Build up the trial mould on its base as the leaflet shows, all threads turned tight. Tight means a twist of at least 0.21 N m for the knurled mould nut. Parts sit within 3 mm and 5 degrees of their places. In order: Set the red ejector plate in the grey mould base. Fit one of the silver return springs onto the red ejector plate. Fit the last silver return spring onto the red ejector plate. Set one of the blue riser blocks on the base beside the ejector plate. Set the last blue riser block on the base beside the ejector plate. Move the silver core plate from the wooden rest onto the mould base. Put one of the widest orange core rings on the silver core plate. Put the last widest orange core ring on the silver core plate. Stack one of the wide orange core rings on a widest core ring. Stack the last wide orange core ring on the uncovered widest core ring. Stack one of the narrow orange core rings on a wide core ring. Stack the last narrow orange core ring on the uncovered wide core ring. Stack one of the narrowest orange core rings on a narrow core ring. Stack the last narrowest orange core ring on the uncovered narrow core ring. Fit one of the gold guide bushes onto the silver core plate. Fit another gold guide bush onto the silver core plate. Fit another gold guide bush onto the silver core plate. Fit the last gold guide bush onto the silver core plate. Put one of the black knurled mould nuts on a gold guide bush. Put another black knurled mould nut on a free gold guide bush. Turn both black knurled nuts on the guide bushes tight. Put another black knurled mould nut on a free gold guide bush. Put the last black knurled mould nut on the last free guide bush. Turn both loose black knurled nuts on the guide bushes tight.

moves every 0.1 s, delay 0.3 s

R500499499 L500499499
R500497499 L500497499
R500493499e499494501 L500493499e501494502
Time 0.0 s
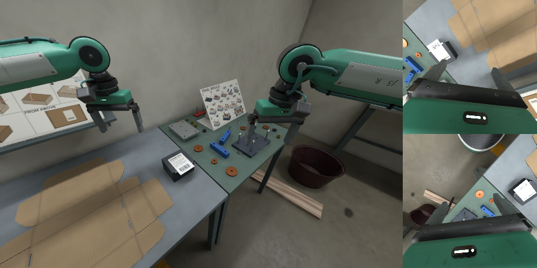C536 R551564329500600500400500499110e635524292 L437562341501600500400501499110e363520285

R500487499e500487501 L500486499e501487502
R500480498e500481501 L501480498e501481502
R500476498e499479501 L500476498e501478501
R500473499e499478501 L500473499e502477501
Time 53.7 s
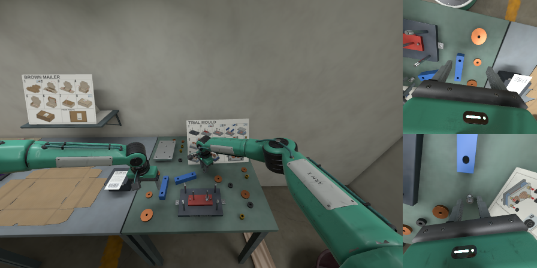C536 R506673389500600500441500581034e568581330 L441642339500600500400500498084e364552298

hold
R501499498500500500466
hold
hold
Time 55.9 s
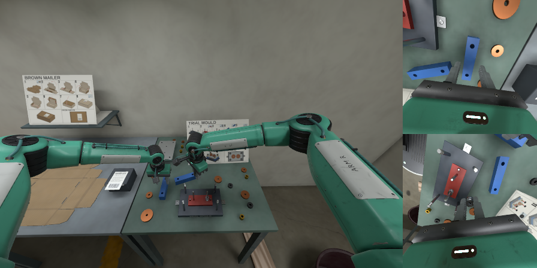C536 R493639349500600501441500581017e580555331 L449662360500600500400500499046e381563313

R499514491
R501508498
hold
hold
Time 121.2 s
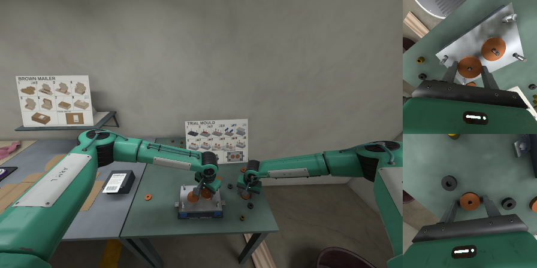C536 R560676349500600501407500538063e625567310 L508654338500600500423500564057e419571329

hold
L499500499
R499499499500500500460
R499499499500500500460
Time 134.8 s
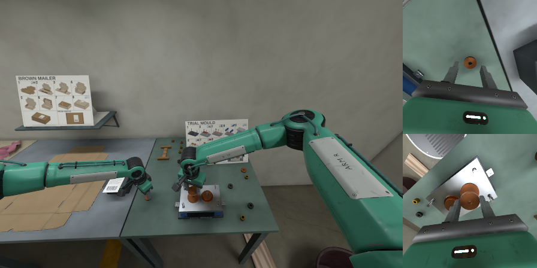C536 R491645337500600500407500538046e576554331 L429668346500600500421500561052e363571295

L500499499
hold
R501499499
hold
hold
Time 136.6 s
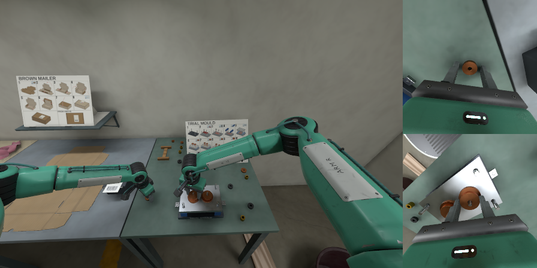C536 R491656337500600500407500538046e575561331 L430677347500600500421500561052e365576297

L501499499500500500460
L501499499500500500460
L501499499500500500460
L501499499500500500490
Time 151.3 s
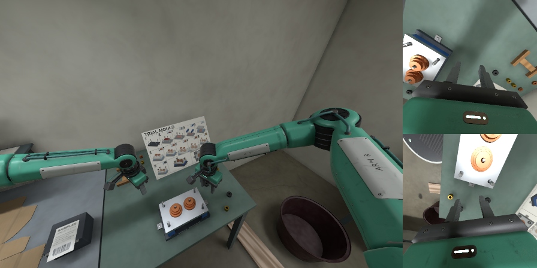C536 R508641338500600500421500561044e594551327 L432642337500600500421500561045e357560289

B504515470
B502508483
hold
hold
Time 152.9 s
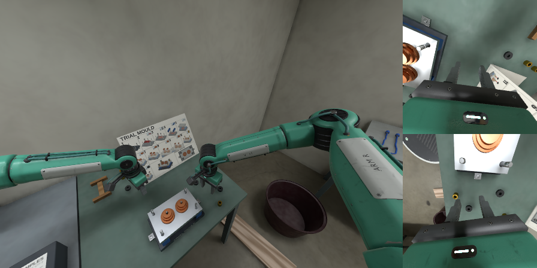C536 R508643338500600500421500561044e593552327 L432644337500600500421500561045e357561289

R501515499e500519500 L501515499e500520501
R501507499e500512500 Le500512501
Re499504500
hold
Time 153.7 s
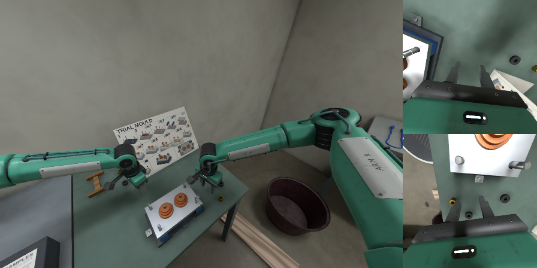C536 R508641338500600500421500561044e593551327 L432641337500600500421500561045e356560289

R531484499 L471501496500495500500
R543478499 L458501494500493500496e481499469
R552474499 L448502493500491500500e479498462
R555472499 L443502494500490501500e481500461
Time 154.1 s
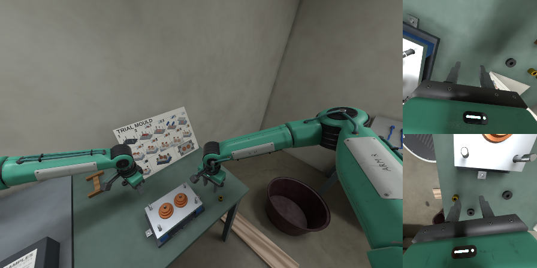C536 R515638338500600500421500561044e601549324 L425642337500600500418500558045e353560283

R554473500 L440502494500489501500e483501460
R548476500 L440502494500489500500e486502461
R535483499 L440503496500489500500e489501466
R521490499 L441504500500489501500
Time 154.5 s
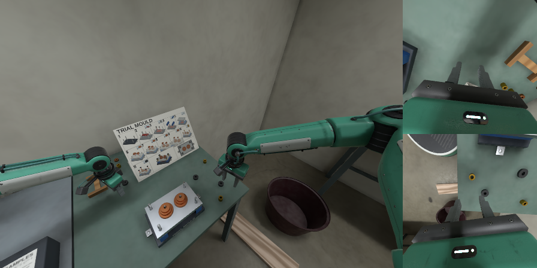C536 R537626338500600501420499561044e622542312 L400643335500600500411500545041e344560265

R510495500 L447504516500488501500
L456504533500486501500
L474503548500487501500
L490502557500488501500e517500551
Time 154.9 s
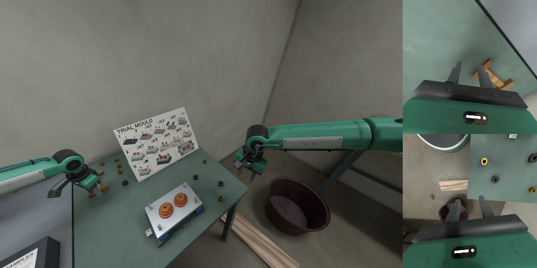C536 R548621339500600501420499561044e631541304 L375645337500600500404500529041e341561255

L499501561501489501500e523499558
L502500562501490501500
L502501561501490501500
L503502560501490500500
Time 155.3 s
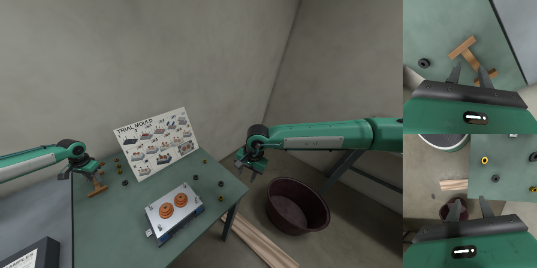C536 R548621338500600501420500561044e631541304 L367647360500600500401500511041e348561273

L503501557501490500500
L503501550501491501500e542511548
L504500535501494501500e535508537
L504498521501497501500
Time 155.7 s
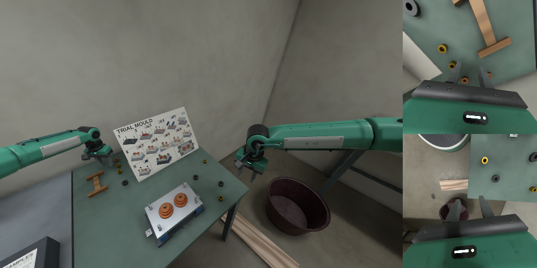C536 R548621338500600501420500561044e631541304 L367648385501600500400501496041e362565295

L502498509
hold
L501499500500500500500
hold
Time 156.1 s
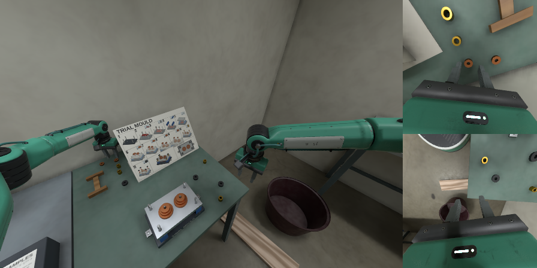C536 R548621338500600501420500561044e631541304 L368648396500600500401500489041e371567305

hold
hold
hold
hold
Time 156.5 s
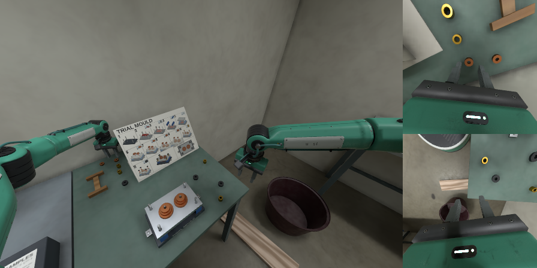C536 R548621338500600501420500561044e631541304 L368648396500600500401500489041e372568306

L501498498
hold
hold
hold
L501503500
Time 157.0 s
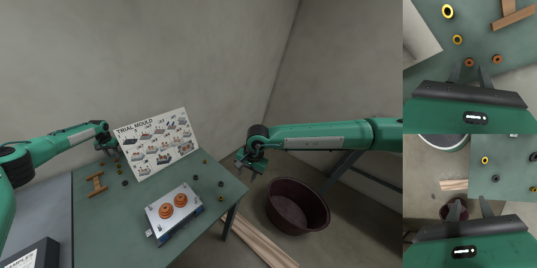C536 R548621338500600501420500561044e631541304 L368648396500600500401500490041e372567305

L501509500
L501514500
L501515501
L501514500
L501510499
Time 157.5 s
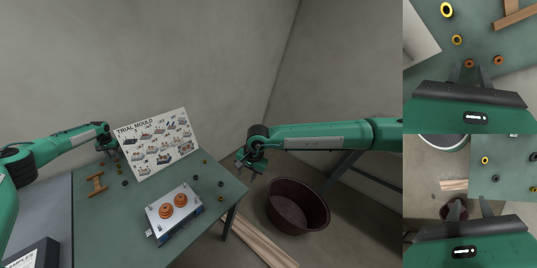C536 R548621338500600501420500561044e631541304 L368652397500600500401500489041e373570306

L501504499
hold
hold
L501499498500499500460
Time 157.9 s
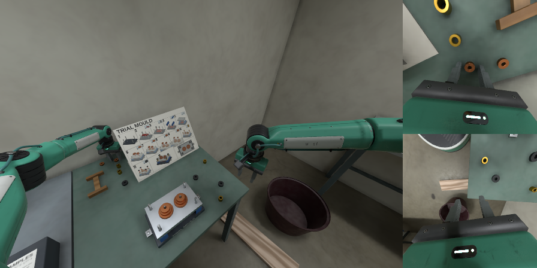C536 R548621338500600501420500561044e631541304 L368657397500600500401500489041e375573307

hold
hold
hold
hold
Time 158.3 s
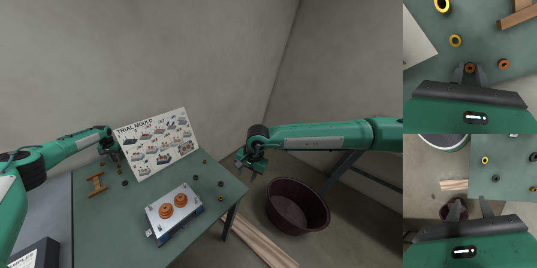C536 R548621338500600501420500561044e631541304 L368657397500600500401500489024e375573307

hold
L501491498
L502483495
L505476481e479481484
L508475463e465475468
L512478449
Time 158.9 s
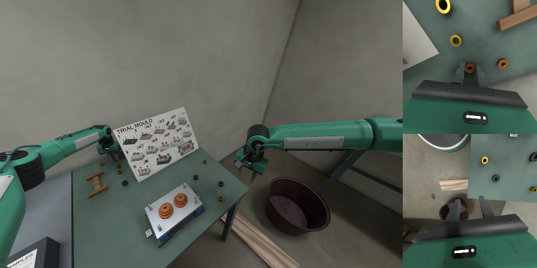C536 R548621338500600501420500561044e631541303 L369654396500600500401500489024e373571306

L515483441
L516486438
Re498501502 L516486438e472490454
L516486438e476493453
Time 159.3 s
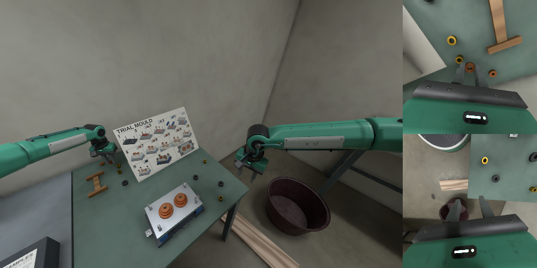C536 R548621338500600501420500561044e631541304 L373645377500600501401500489024e356562289

L517485438e480496454
L518485438e483498454
L521485440e487500458
L528485445e491501466
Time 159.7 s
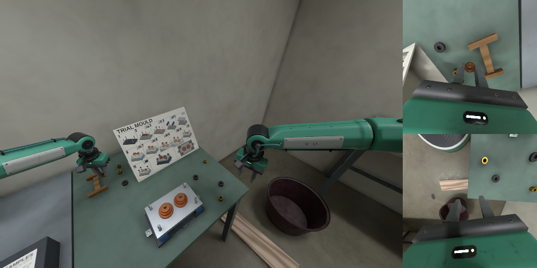C536 R548621338500600500420500561044e631541304 L379639351500600501401500489024e345559267

L537484450
L546483459
L553483469
L559484480
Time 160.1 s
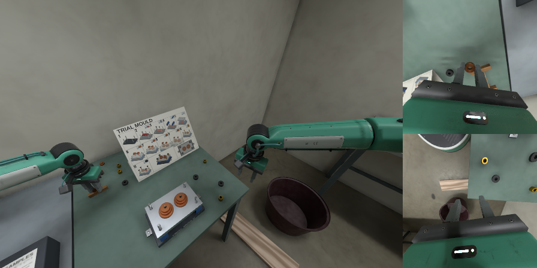C536 R548621339500600501420500561044e631541304 L391633327500600501401500489024e340559251

L562486487e512491544
L563486492e517487553
L563486495
L564486495501500499500
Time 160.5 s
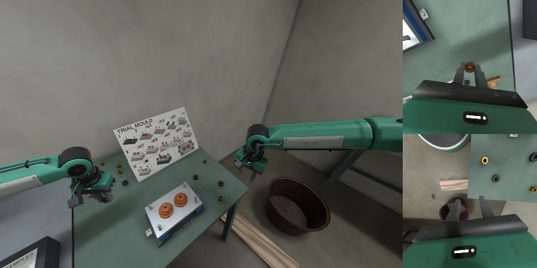C536 R548621339500600501420500561044e631541304 L415627318499600500401499489024e343557261

L564486495
L563486495e542487560
L561488495e548486557
L554500496e547496549
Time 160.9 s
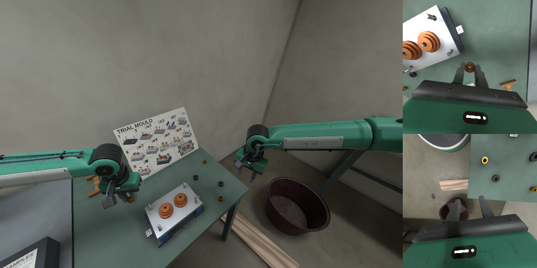C536 R548621339500600501420500561044e631541304 L442621315499600501401499489024e355552286

L543514497e539506538
L524519498
L508517498
L500510499
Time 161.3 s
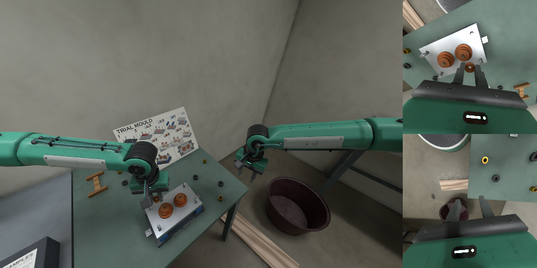C536 R548621338500600501420500561044e630541304 L465621314499600500401499489024e374549307

hold
hold
hold
hold
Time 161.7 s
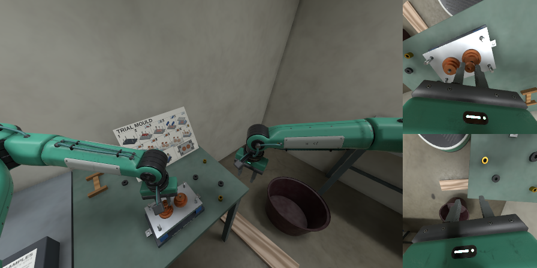C536 R548621338500600501420500561044e631541304 L467626313500600500401500489024e376552310

hold
L499500499
L498500499
hold
L500499499
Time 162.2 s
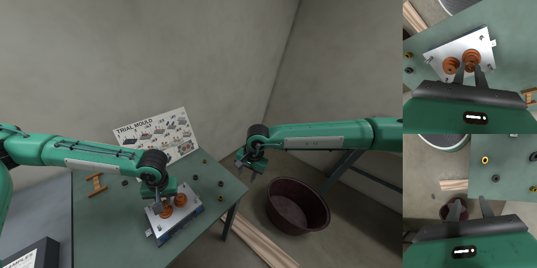C536 R548621338500600501420500561044e630541304 L467626314500600501401500489024e376552309

hold
hold
L498502499
L497505498499500500500
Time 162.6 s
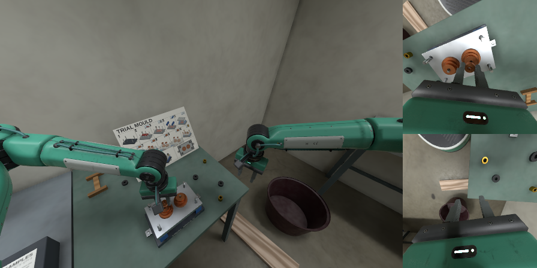C536 R548621338500600501420500561044e630541304 L467626314500600500401500489024e376552309

L498506498
L499505499
L500505499
L500506499
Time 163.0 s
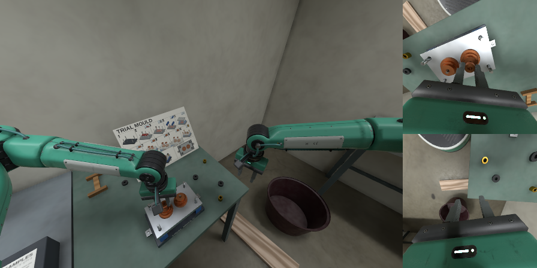C536 R548621338500600501420500561044e630541304 L466628313500600499401500489024e375554309

L500506499
L500505499
L500503499
hold
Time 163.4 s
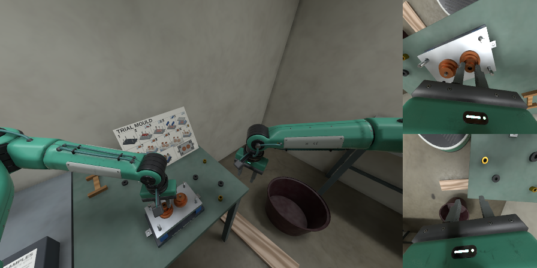C536 R548621338500600501420500561044e630541304 L466631313500600500401500489024e375555309

hold
L500500499500500500510
L500500499500500500509
hold
hold
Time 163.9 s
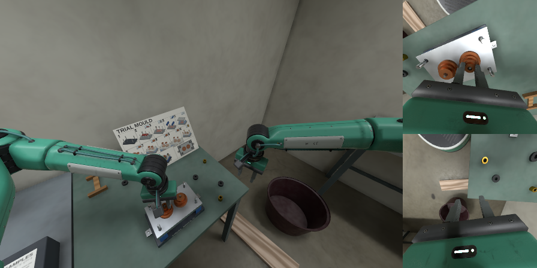C536 R548621338500600501420500561044e630541304 L466632313500600499401500489032e375556309

L500495499
L500489499
L495478502500499500500
L486467507500496500500e486480486
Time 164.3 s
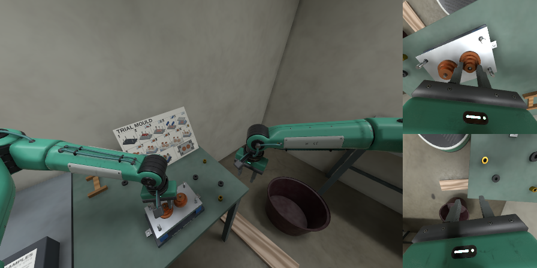C536 R548621338500600501420500561044e630541304 L466631313500600499401500489033e375556309

L473470514500493500540
L458487521500490500540
L448502527500487500540
L445510528500486500526
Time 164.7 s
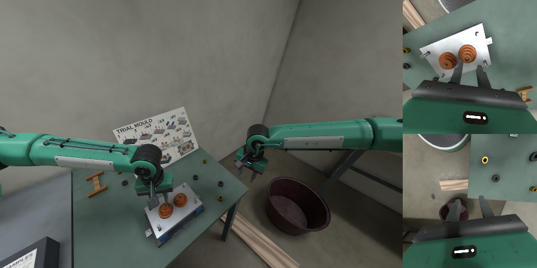C536 R548621338500600501420500561044e630541304 L460620317500600499401500483034e369549303

L446512528500487501500e475507468
L447512528501487501500e481505472
L448512529501487501500e483506475
L447512528500486500500e489507481
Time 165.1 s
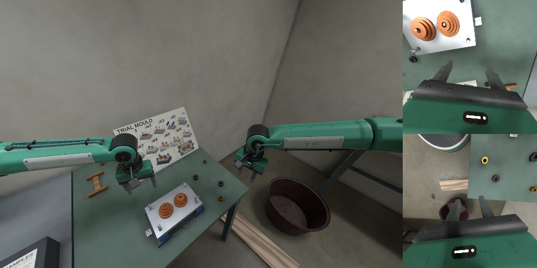C536 R548621338500600501420500561044e631541304 L437624329500600499407500464082e356553287

L447512528500486500500
L447512528501487501500
L447512528501487501500
L447512529501487501500
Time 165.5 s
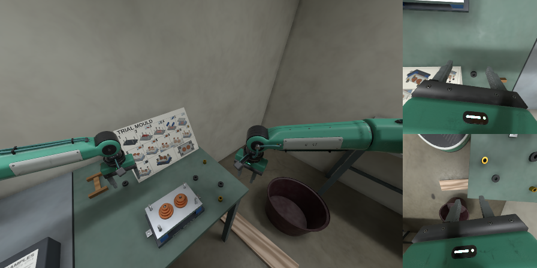C536 R548623338500600501420500561044e631541304 L414630342501600499416500446082e349556277

L448512529501487501500e502502502
L449511529501487501500
L448510529500486501500
L448511528500486500500
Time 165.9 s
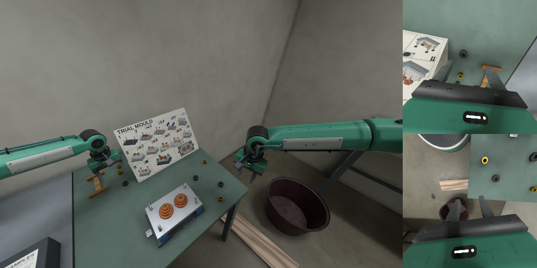C536 R548622339500600501420500561044e631541304 L391635355500600500428500430082e348558275

L448511528501487500500
L448511529501487501500e512505521
L451511528501487501500
L456510526501489501500
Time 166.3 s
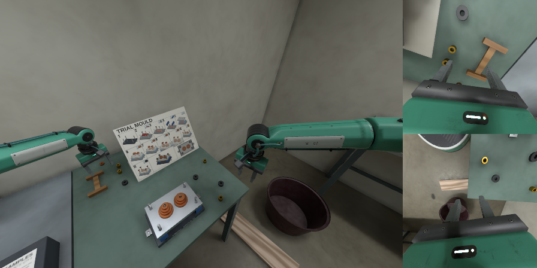C536 R548621338500600501420500561044e631541304 L368640368501600499444500417082e350560279

L467511519500492501500
L483512510500495501500
L495509504
L500504500
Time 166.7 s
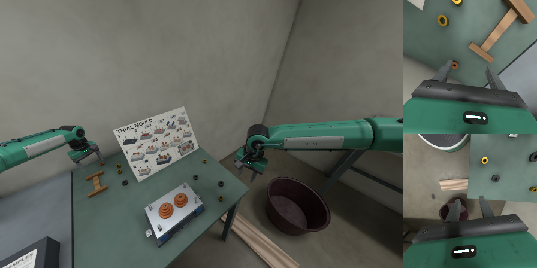C536 R548621338500600501420500561044e631541304 L348645378501600499458500409082e357564288

hold
hold
hold
hold
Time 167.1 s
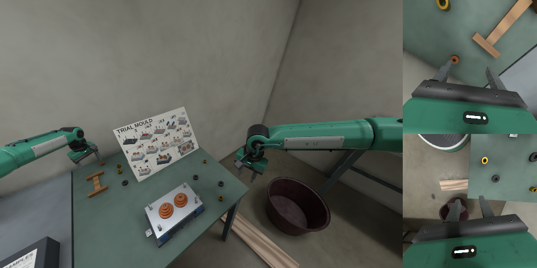C536 R548621338500600501420500561044e631541304 L346648379500600500460500408082e358566290

hold
L503498499
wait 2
L501498499
hold
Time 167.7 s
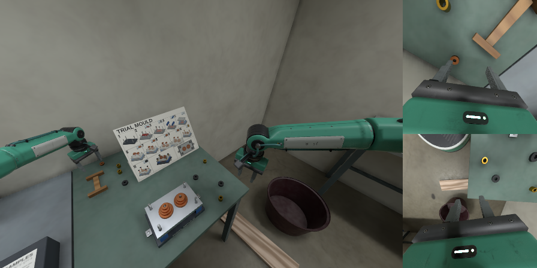C536 R548621338500600501420500561044e631541304 L347648380500600500460500408082e358566290

L501499500
L502502503
L503506507
L503512509
L502516509
L502514506
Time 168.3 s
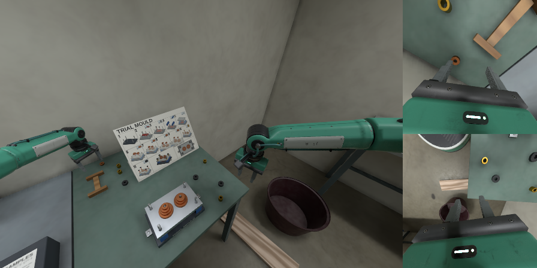C536 R548621338500600501420500561044e631541304 L347649381500600500460500408082e360567293

L501510501
L500505499
L501501498
hold
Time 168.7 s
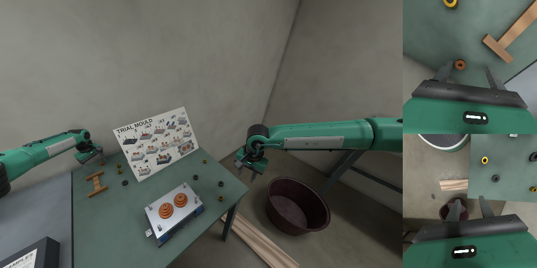C536 R548621338500600501420500561044e631541304 L348656384500600499460500408082e363571296

L501498499501500500460
L501498499501500500460
L501498499500500500460
L501498499500500500460
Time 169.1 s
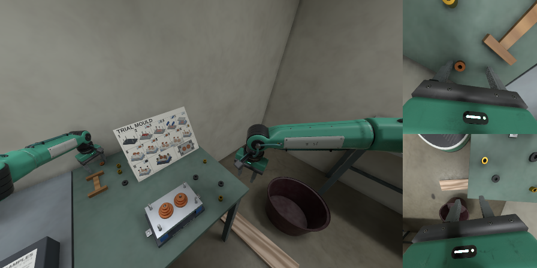C536 R548621338500600501420500561044e631541304 L348657384500600500460500408082e363572296

L501499499500500500464
hold
hold
hold
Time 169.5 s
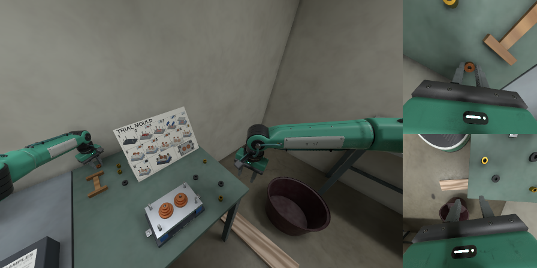C536 R548621338500600501420500561044e631541304 L348657384500600500460500408024e363572296

hold
L501491498
L504483496e497488499
L516476487e487481487
L529474477
L540478468
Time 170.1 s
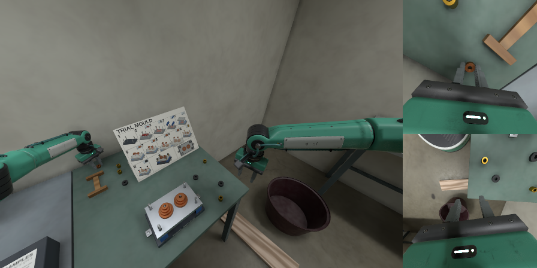C536 R548621338500600501420500561044e631541304 L348655384500600500460500408024e362569295

L548482463
L551485462
L551486462e488491480
L551486462e493492484
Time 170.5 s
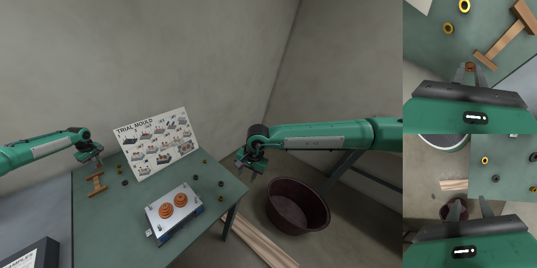C536 R548621338500600501420500561044e631541304 L361645374500600501460500408024e352561282

L553485464e495495490
L556485470e499497498
L559485478e505495510
L561485487e510494520
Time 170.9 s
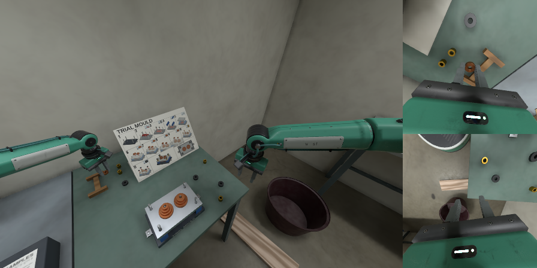C536 R548621338500600501420500561044e631541304 L383640358500600500460500408024e348559274

L562485495e517495531
L563485501500500500500e521493536
L563486505e527492541
L563486506e531493542
